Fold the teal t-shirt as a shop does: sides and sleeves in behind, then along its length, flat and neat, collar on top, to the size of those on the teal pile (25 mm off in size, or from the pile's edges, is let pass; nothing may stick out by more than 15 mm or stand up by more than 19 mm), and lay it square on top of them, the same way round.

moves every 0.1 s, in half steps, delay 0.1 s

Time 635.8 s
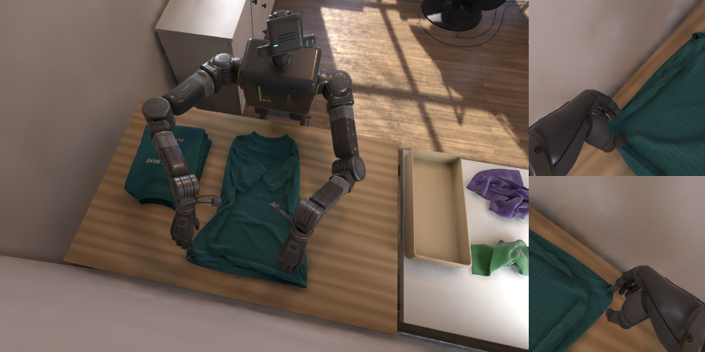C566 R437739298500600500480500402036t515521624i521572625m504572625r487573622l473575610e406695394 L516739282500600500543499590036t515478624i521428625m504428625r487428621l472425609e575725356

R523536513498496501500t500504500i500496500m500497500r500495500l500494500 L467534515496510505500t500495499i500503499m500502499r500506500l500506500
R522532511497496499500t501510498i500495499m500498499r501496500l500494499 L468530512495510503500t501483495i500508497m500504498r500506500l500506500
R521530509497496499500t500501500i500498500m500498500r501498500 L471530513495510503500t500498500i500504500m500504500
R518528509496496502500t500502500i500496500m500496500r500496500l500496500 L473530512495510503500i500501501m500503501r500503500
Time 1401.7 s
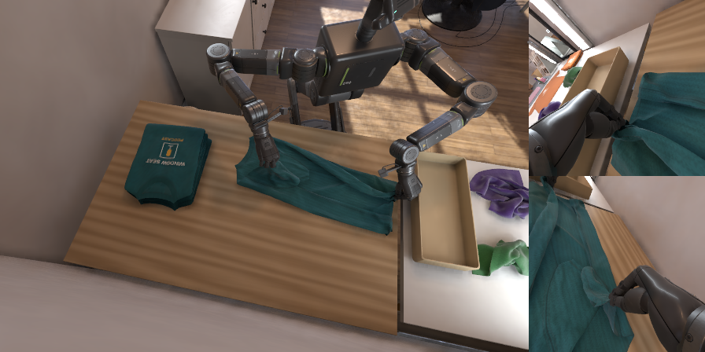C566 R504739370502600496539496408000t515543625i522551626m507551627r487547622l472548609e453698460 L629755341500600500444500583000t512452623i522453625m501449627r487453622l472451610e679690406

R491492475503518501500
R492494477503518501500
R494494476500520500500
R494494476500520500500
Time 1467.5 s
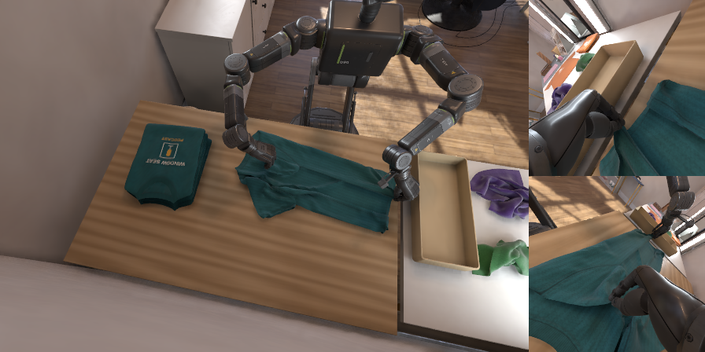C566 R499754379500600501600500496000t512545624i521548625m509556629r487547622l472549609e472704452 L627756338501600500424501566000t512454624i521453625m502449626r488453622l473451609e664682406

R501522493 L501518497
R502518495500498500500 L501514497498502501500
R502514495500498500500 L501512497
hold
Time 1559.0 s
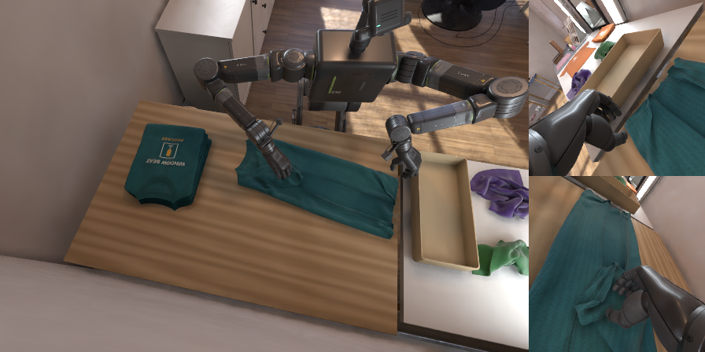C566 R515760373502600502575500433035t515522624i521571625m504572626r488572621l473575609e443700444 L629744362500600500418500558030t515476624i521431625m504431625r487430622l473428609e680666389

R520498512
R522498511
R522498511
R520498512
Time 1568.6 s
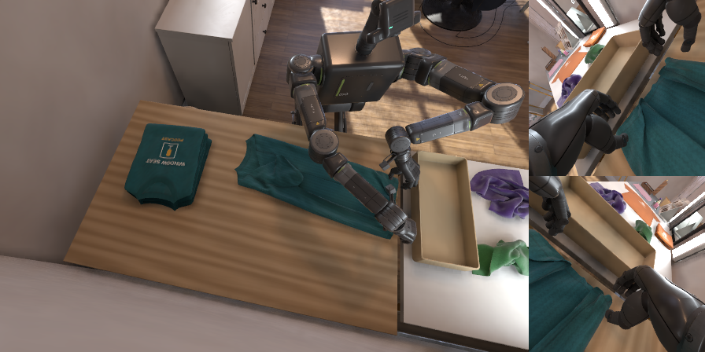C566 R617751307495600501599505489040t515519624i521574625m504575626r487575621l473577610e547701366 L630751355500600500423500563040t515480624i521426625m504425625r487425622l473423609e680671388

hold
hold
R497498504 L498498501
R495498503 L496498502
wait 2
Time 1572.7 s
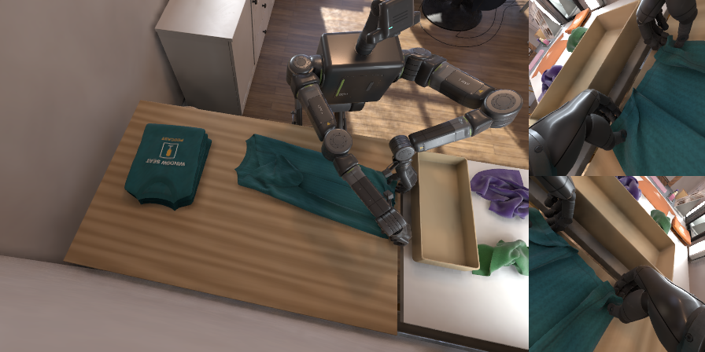C566 R617764307486599501599514494014t515532625i521564625m504558626r487562621l472564610e560706370 L631764355490599509426487565021t515472624i521435625m504438625r488438622l473436609e685679389

R490498503499500503500t500505500i500495500m500495500r500495500l500494500 L494500506t500496500i500504500m500505500r500506500l499504500
R492498502t500504500i500495500m500495500r500495500l500494500 L494498506501500502500t500496500i500504500m500505500r500506500l500504500
R493498504t500504500i500495500m500495500r500495500l500494500 L494498506t500495500i500504500m500505500r500506500l500505500
R491498505t500505500i500495500m500494500r500495500l500494500 L494498506t500495500i500505500m500506500r500506500l500505500
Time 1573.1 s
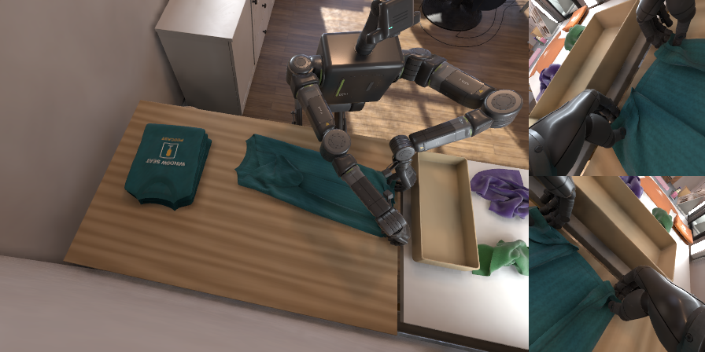C566 R616764307485599501599516494004t515536625i521558626m504552626r487555622l472556610e558706370 L631764356488599510426484565012t515468624i521439625m504444626r487445622l472441609e685679389

Rt500506500i500494500r500495500l500495499 L494498506t499495500i500505500m500506500r500506500l500505500
R495498503t500507499i500493499r500495500 Lt499494500i500505500m500506499l500505500
Rt500503499i500492499r500496500 Lt499494500i500506500m500505499l500505500
Rt500507498i500495499 Lt499492499i500507499l500504500
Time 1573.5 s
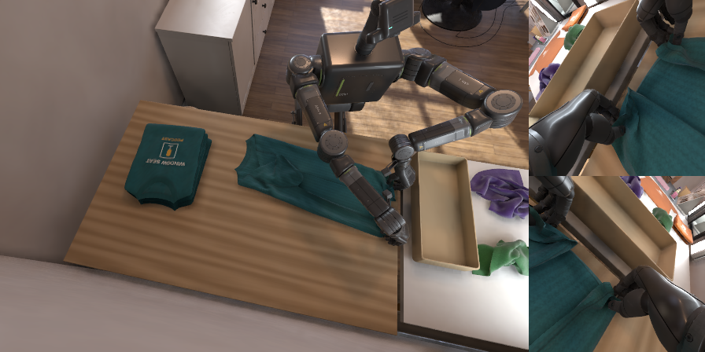C566 R616764307484599501599516494001t515537626i521555627m503550627r487549622l472549609e556706369 L630764357488599510426484565004t516465625i521443626m504449627r487452622l472447609e685679389

Rt502521493i499490496m501492496 Lt499497499i500508499
Rt503534486i498484493m501489494 Lt499495498i500507498
R497498504t505542478i497479489m502487492 Lt501480493i499510496m501507496
Lt503467486i498516493m501510494
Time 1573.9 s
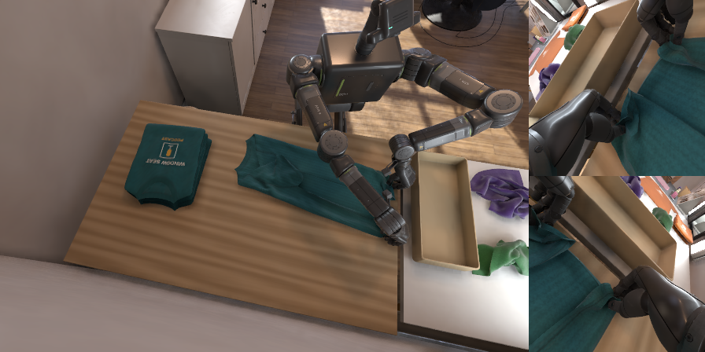C566 R615764307484599501599516494000t515537626i522553626m503550627r487547622l472549609e556706369 L630764357488599510426484565002t515465626i522447626m504450627r487452622l472451609e685679389

Lt505458479i497521490m501513493
hold
Ri496479490 Li496521490
hold
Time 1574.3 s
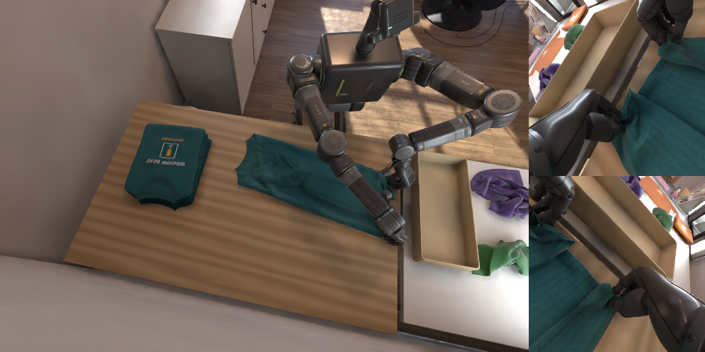C566 R615764307484599501599516494000t515538625i523553626m501551627r487547622l472549609e555706369 L630764357488599510426484565000t516463625i522447626m505450627r487452622l472451609e685679389

hold
R497492504 L496492502499500498500
R496484505501500497500 L496484502498500496500
R495476503500500496500 L496478502496500497500
R495472503 L496474505496500497500
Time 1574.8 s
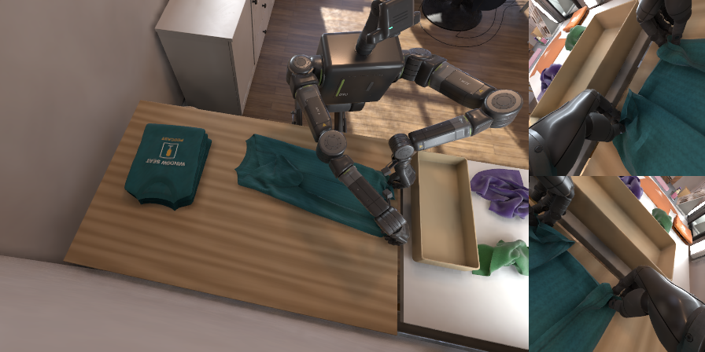C566 R615763307485599501599515494000t515538625i522553626m501551627r487547622l472549609e554705368 L630762357489599510426485565000t516462625i521447626m506449627r487452622l472451609e685679389

R495472503500500496500e484484495 L496472505498500496500
R496474505500500496500e482484496 L497472504498500496500e492478502
R495476503500500496500 L496476502498500496500
R496480505 L496480502496500497500
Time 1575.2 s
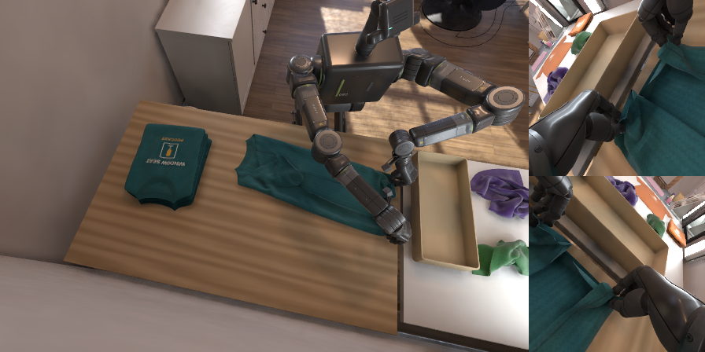C566 R615757307488599501599512494000t515538625i522553626m501551627r487547622l472549609e550702367 L629757357491599508425488565000t516462625i521447626m506450627r487452622l472451609e684675389

L496488502
R499494503499500498500
hold
hold
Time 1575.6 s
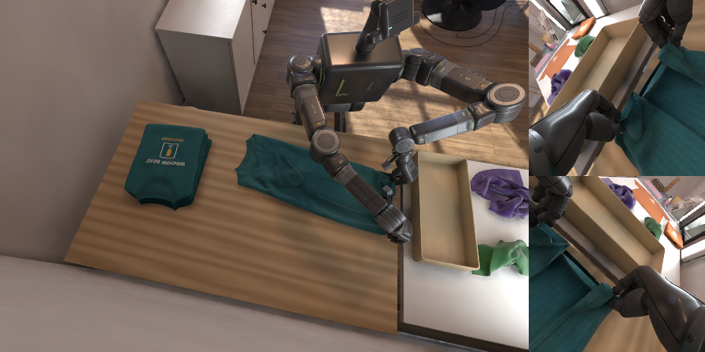C566 R615755308489599501599511494000t515538625i522553626m501551627r487547622l472549609e548701366 L629755357492599507425490566000t516462625i521447626m506450627r487452622l472451609e684673390

hold
L499498503
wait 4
R489488506 L489488506
R481478510 L481478508499500498500
R474472511499500498500 L475472509
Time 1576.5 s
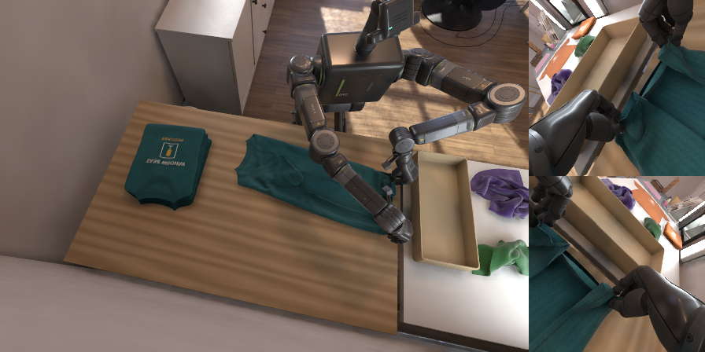C566 R614754308490599501599510494000t515538625i522553626m501551627r487547622l472549609e546701366 L629754358492599507425489566000t516462625i521447626m506450627r487452622l472451609e683673389

R472470510500500496500 L472470510498500496500
R470466511 L470466511
R468462512501500497500 L468462512498500496500
R469458514500500496500 L468458512
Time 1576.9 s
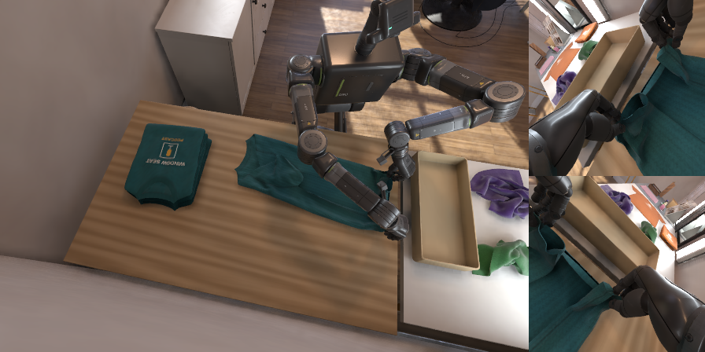C566 R609748310492600500599508494000t515538625i522553626m501551627r487547622l472549609e536699364 L623748359494600506425492566000t516462625i521447626m506450627r487452622l472451609e679669388

R466454513 L466456513499500498500
R465452514501502497500 L466452513497500499500
R466450513501502497500e459474504 L466450513496500497500e470466502
R466446513500502496500t505536480e458472506 L466448513498500496500
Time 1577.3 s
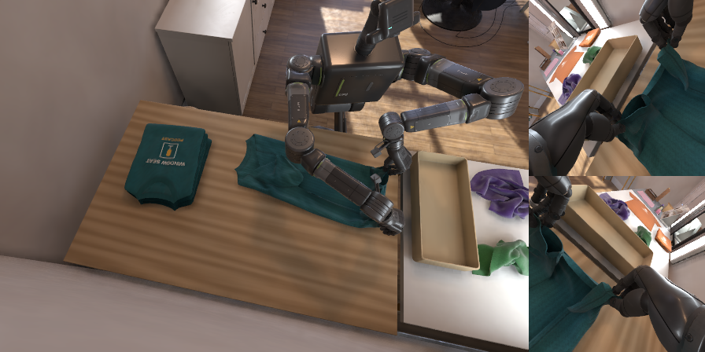C566 R602739312494600500600506493000t514542624i523554626m502547625r487547622l472549609e525695364 L616739362495600504425494566000t516462625i521447626m506449627r487452622l472451609e673664388

R465446514 L467448515498500496500
R465448514500502496500 L465448516
R465450516 L463450515498500496500e461460512
R465448514500502496500 L463450515t504460479e455448522
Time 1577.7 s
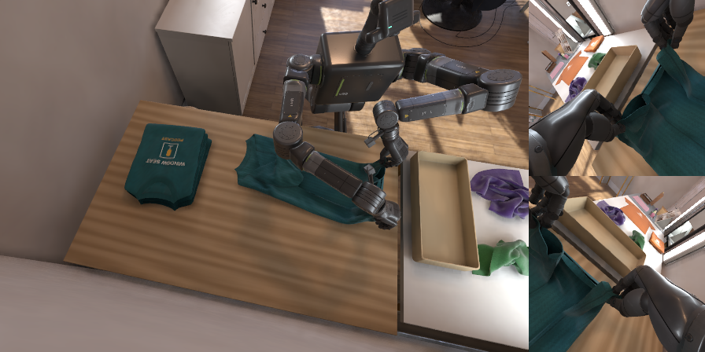C566 R594727315497600500600503492000t514542624i523554626m502547625r487547622l472549609e514689366 L608727365498600502425497566000t516462625i521447626m506449627r487452622l472451609e663654389

R463450515 L465450514496500497500e460456519
R465452514501502497500 L466452513e466470513
R469454514 L467456515
R471460513 L471460513499500498500
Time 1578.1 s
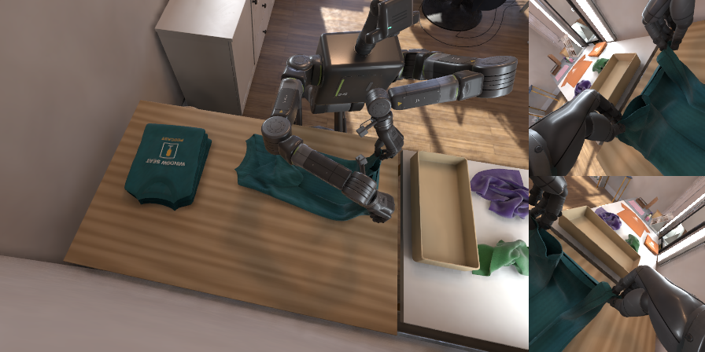C566 R587718318500600500600500491000t514542624i523554626m502547625r487547622l472549609e508686368 L601717367499600500425499566000t516462625i521447626m506449627r487452622l472451609e657647393

R473460512500502500500 L474460511
R474464511 L474464511e475474518
R476466510 L476466510e476466527
R481470510 L481470510e478474523
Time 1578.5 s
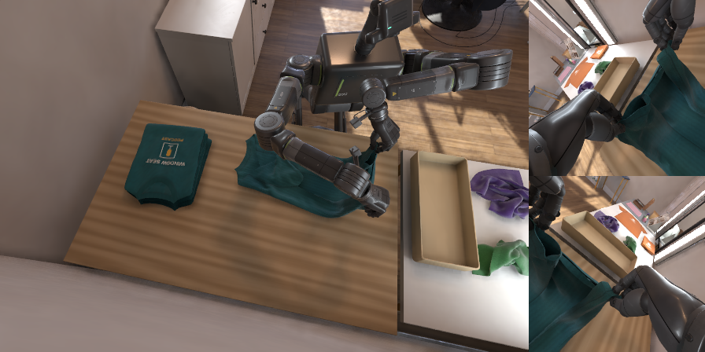C566 R580710320500600500599500489000t514542624i523554626m502547625r487547622l472549609e503683370 L595710369500600500425500566000t516462625i521447626m506449627r487452622l472451609e651643395

R484476508500502500500 L484476508e486486512
R492486506 L491486505
R499492503
hold
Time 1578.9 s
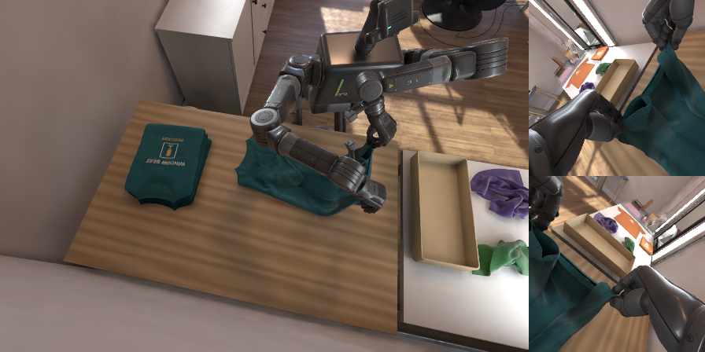C566 R577705321500600500599500489000t514542624i523554627m502547625r487547622l472549609e500681372 L591705371500600500425500566000t516462625i521447626m506449627r487452622l472451609e647638399

hold
hold
hold
R504498503 L502498504
R505498502 L505498504
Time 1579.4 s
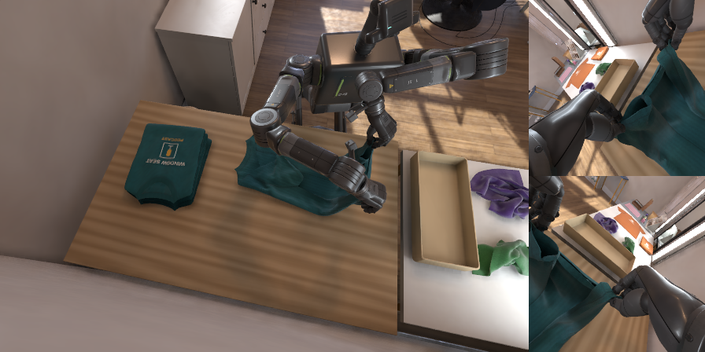C566 R577705321500600500599500489000t514542624i523554627m502547625r487547622l472549609e500681372 L591705371500600500425500566000t516462625i521447626m506449627r487452622l472451609e647639399

hold
hold
hold
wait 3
B498495500
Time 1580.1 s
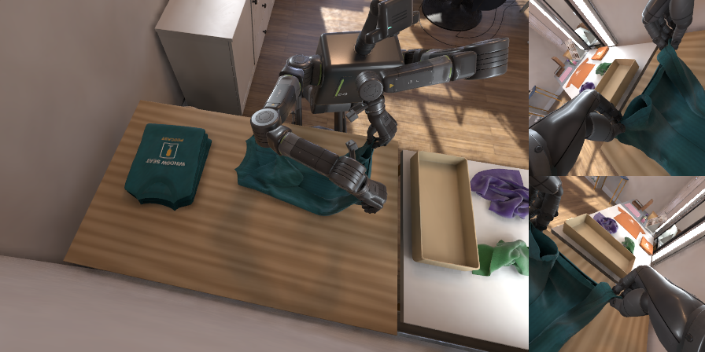C566 R577705321500600500599500489000t514542624i523554626m502547625r487547622l472549609e501681372 L591705371500600500425500566000t516462625i521447626m506449627r487452622l472451609e648638399

B493485500
B488474500
B483464500
B479454500
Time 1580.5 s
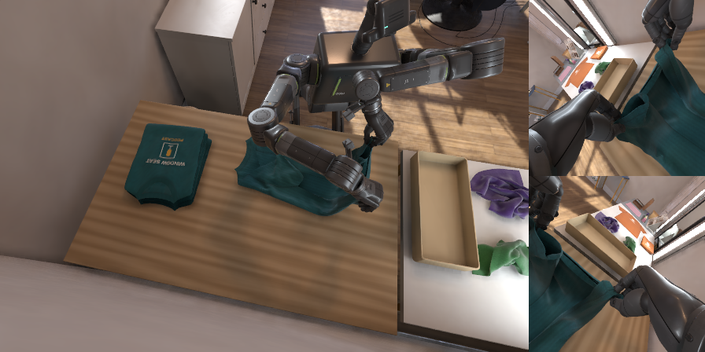C566 R573705323499600500599501489000t514542624i523554627m502547625r487547622l472549609e494681374 L587705373500600500425500566000t516462625i521447626m506449627r487452622l472451609e642638401

B476448500
B474444500
B473442500
B473442500
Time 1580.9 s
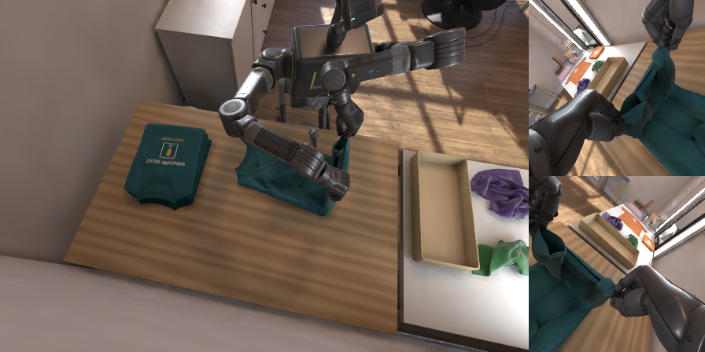C566 R549705332500600500599500489000t514542624i523554627m502547625r487547622l472549609e472681382 L563705381500600500425500566000t516462625i521447626m506450627r487452622l472451609e619638409

B474444500
B477450500
B480457500
B484466500
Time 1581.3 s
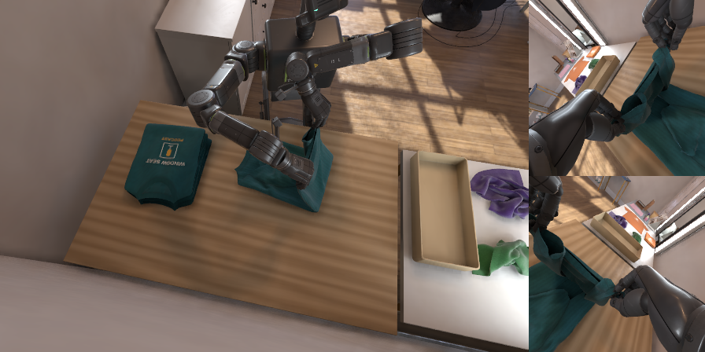C566 R523705341500600500599500489000t514542624i523554627m502547625r487547622l472549609e447681391 L538705391501600500425501566000t516462625i521447626m506450627r487452622l472451609e595638418

B489476500
B494487500
hold
hold
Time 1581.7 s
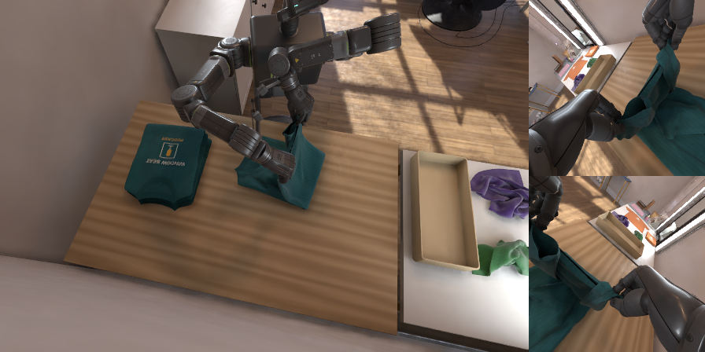C566 R512705345500600500599500489000t514542624i523554627m502547625r487547622l472549609e436681395 L526705395501600500425500566000t516462625i521447626m506450627r487452622l472451609e584639423

hold
hold
hold
hold
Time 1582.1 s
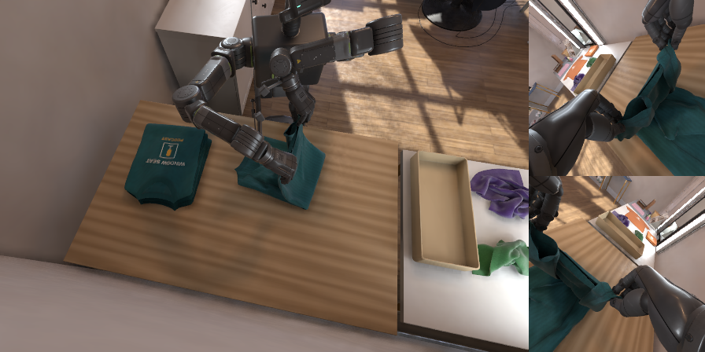C566 R513705345500600500599500489000t514542624i523554627m502547625r487547622l472549609e436681395 L527705394500600500425500566000t516462625i521447626m506450627r487452622l472451609e583639422

hold
hold
hold
hold
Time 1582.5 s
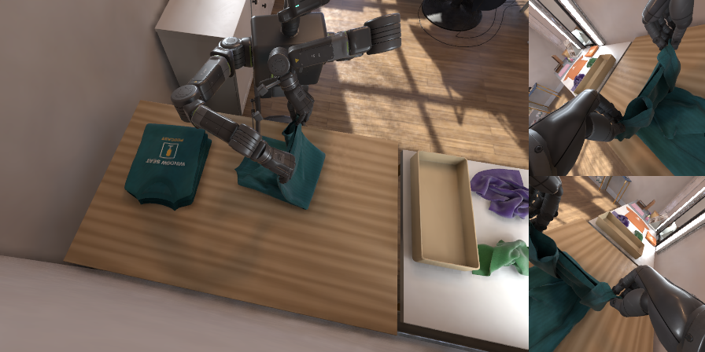C566 R512705345500600500599500489000t514542624i523554627m502547625r487547622l472549609e436681395 L527705395500600500425500566000t516462625i521447626m506450627r487452622l472451609e583638423

hold
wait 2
R504498503 L504498503
R510498502 L508498502 B499498499
R518498500 L513498500 B498495498
